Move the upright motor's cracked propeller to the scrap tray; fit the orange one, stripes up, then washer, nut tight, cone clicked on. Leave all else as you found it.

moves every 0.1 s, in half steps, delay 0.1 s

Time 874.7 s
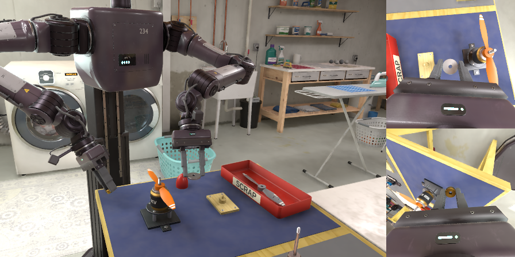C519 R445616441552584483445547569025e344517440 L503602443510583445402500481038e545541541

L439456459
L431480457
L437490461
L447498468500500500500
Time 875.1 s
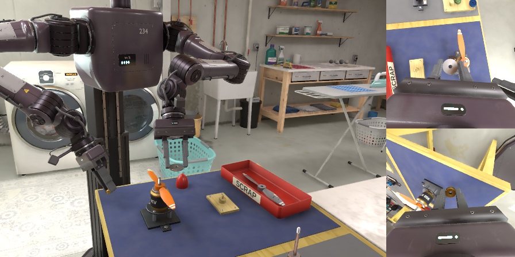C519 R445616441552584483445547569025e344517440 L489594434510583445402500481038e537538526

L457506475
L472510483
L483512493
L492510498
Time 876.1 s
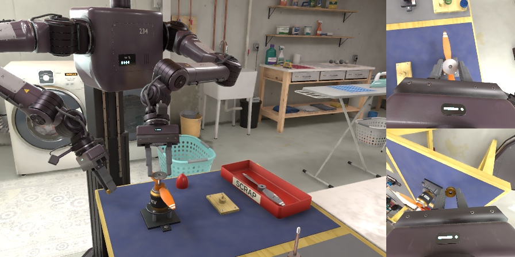C519 R445616441552584483445547569025e344517440 L480597428510583445402500481038e529539517

L501508504
L499512502
L499520502
L499524504
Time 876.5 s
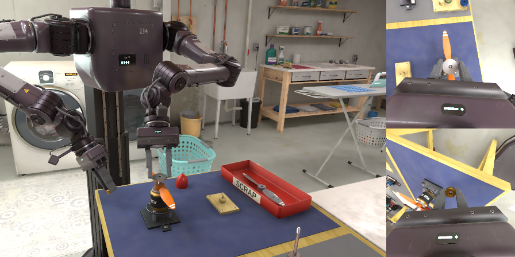C519 R445616441552584483445547569025e344517440 L481599428511583445402500481038e529539518

L501518504
L501510504
hold
hold
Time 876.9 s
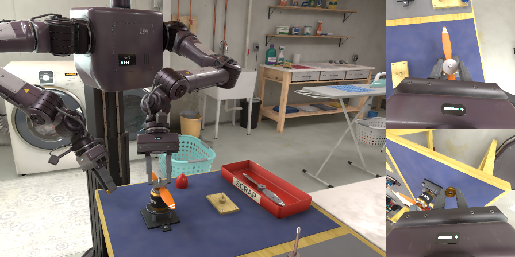C519 R445616441552584483445547569025e344517440 L480603428510583445402500481038e529541519

L501500502500500500520
hold
hold
hold
L499498502
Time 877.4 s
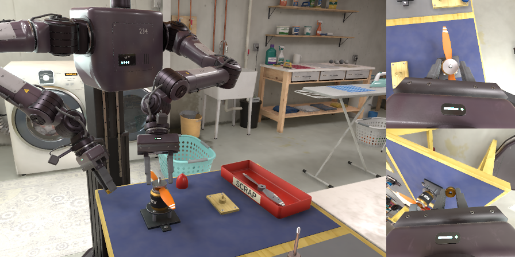C519 R445616441552584483445547569025e344517440 L481603428510583445402500481053e529541519

hold
L499494504
L501478504
L502460507
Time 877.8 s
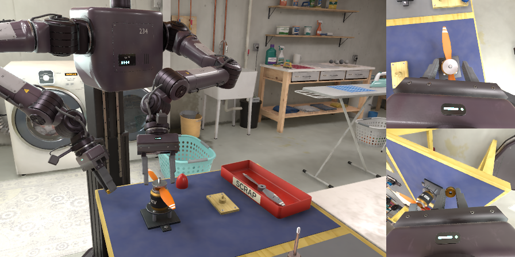C519 R445616441552584483445547569025e344517440 L480603428510583445402500481058e529541519

L509458534
R501498502500498500500 L517468563502502501500
R505488504499494504500 L527482585
R510476503498488508500 L532494599502502501500e550484556
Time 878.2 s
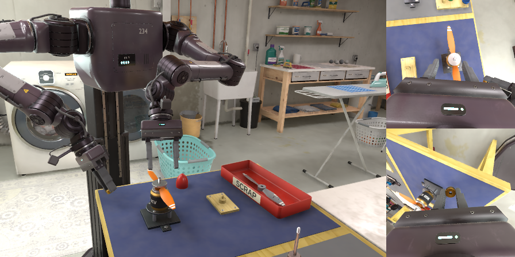C519 R445616441552584484444547568025e344517440 L483595437510583446402500482058e533539522

R514466502497480512500 L532500603e553466559
R517458499496472513500 L530504603504502499500e552458559
R518452497495470517500 L527520600e544480569
R518450497497470518500 L526538591504502501500
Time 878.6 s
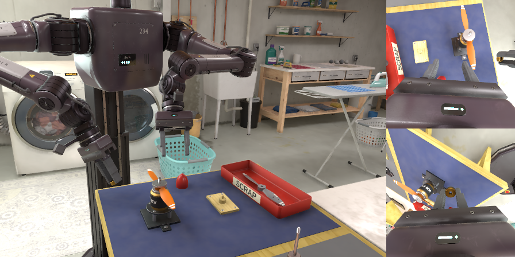C519 R448608441546588490429543556025e346516438 L490595459509584447401500483058e545533535

R522454496496468520500 L521556571504502501500e518530580
R526458495494468519500 L513564548502502501500
R529466494495468517500e567486455 L507560527502502501500
R531472493497468518500e575486457 L504550514502502501500
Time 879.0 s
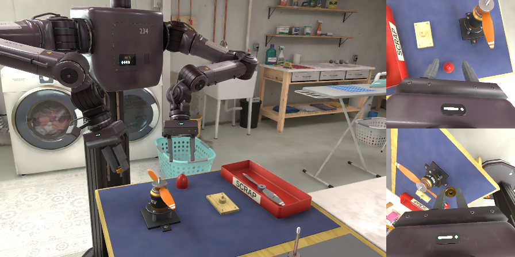C519 R453598439535594497413534535025e357513430 L494608473508585449401500485058e550538552

R538480490497468518500e587480459 L500538506
R543486490495468517500e596474464 L499524502
R545492488495468517500e594476471 L499512504
R547496489495468517500
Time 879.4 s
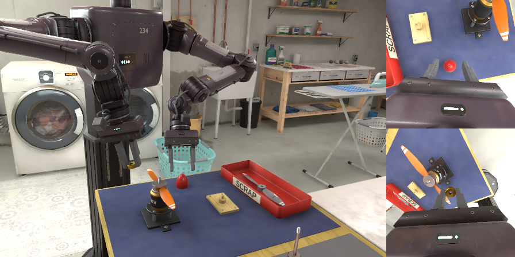C519 R462594436522598501403521511025e375509421 L494615473508586449401500485058e549540556

R550498487495468517500e602480486
R550498487496470515500e599462496
R543500490496472515500e593458504
R538500490496474513500e591440516
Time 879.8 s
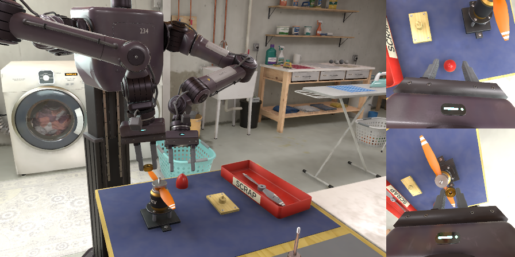C519 R473595433508600502401508487025e396503418 L494616474507586449401500485058e549540556

R529502494497480510500e583422529
R519504493496486507500e568432532
R510508495497492503500e544468521
R505512497
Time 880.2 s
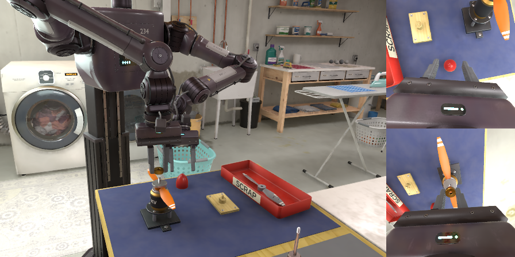C519 R479596431500600500404500473025e414488424 L494616474507586449401500485058e549541556

R500510500 L498498499
hold
hold
hold
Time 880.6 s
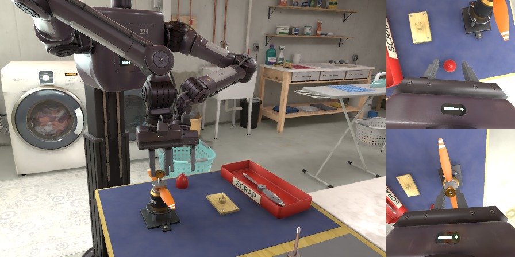C519 R480597430501600500404501473025e416488424 L494616474507586449401500485058e549541556

R499498502
hold
L498500501
L496500501
hold
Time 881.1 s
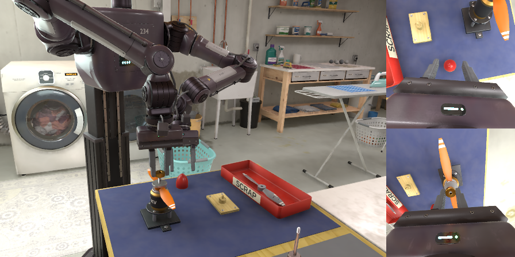C519 R480597431501600500404501473025e416488424 L494616474507586449401500485058e549541556

hold
L499498502
hold
L499508502
R498502501 L499528502
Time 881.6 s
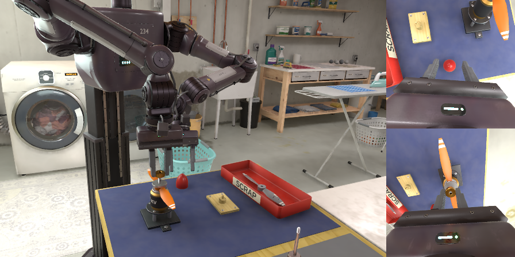C519 R480597431501600500404501473025e416488424 L494616474507586449401500485058e549541556

R498506501 L500542500
R498510501 L500544500
R499512502 L499538502
R499512502 L499528502
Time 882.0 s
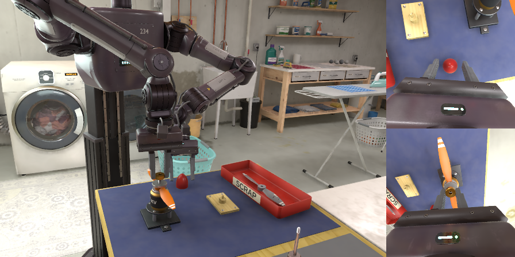C519 R480599431501600500404501473025e416489424 L494625474508586449401500485058e548543557

R498510501 L499516502
R498508501
R499504502
hold
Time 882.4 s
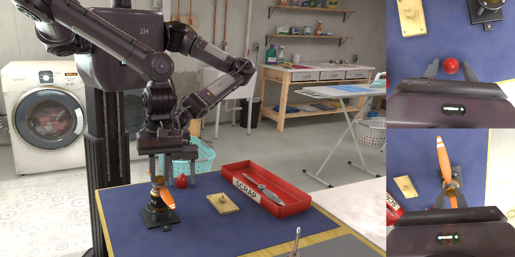C519 R480601430500600500404500473025e417490424 L494628474507586449401500485058e548544557

hold
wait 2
R499506502500528500500 L499500502500500500460
R499506502502560501500 L499500502500500500460
R499506502502584501500 L500500500500500500460
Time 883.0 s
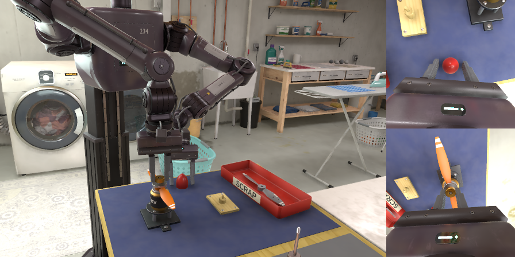C519 R480601430500600500402500481025e417491424 L494628474507586449401500485058e548544557

R499506502500600500500 L500498500
R499506502500608500500e496524493 L498498501500500500460
R498506501500610500500 L498498501500500500490
R498506501500610500500 L499498502500500500490
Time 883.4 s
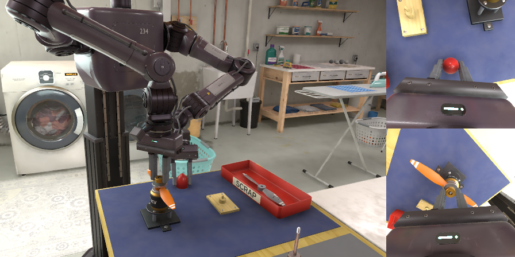C519 R480601430500600500414500551025e415495422 L494628474507586449401500485038e548544557

R498506501500610500500 L500500500500500500490
R498506501500610500500
R497506503502610501500 L499496502
R497506503500608500500e497524495 L499484504
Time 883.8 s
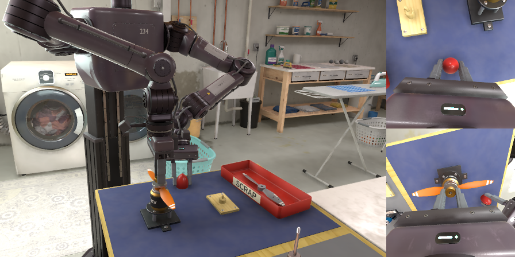C519 R480601430500600500480500598025e413501420 L494628474507586449401500485038e548544557

R497506503500608500500 L502470507
R497506503502610501500 L510452507
R497506503500610500500e504506501 L518436503
R499506504500610500500e508498502 L529432494500502500500
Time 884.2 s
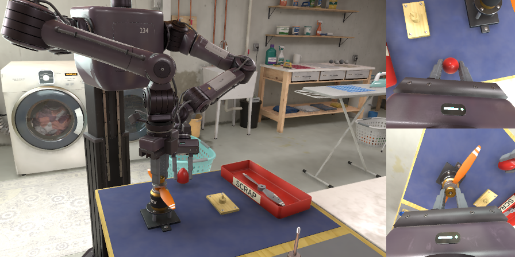C519 R480601430500600500559500581025e412506419 L495622475507586449401500485038e549542559

R499506504502610501500 L538436484501504498500
R498506506502610501500e501504498 L547444474500506500500
R498506506500608500500 L553452470
R498506506500608500500e506498502 L554456466500504500500
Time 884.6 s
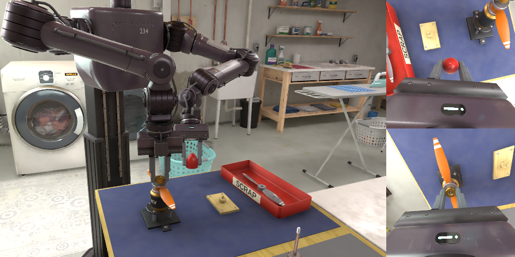C519 R480601430500600500600500510025e412505419 L504608471506586449401500488038e552534560

R499506504502610499500e502500501 L554456466501504498500
R499506504502610499500 L551458467500504500500
R499506504500610500500e508500502 L548462470500504500500
R501506504500608500500 L540468476500504500500
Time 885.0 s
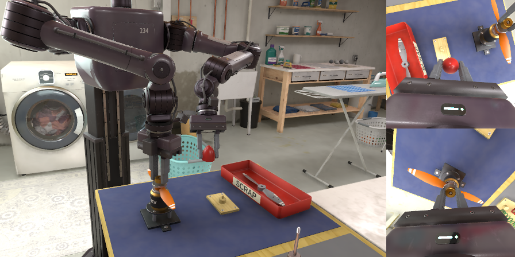C519 R480601430500600500574500433025e411506419 L516598463504586449400500491038e554528561

R501506504500608500500e502512499 L533474480
R501506504502610499500e508502502 L523480486498502499500
R501506504502610499500 L513488491
R501506504500608500500e504504499 L507494498
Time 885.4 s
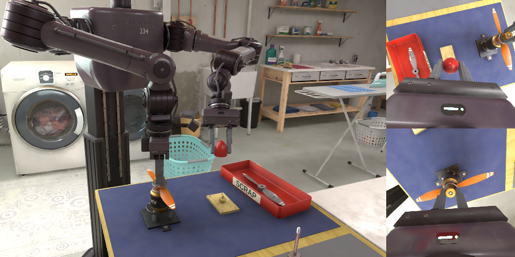C519 R480601430500600500500500400025e412505419 L523593458503586449400500494038e554525561

R501506502500608500500e506500500
R501506502500610500500
R499506502501604498500
R499506502501574498500
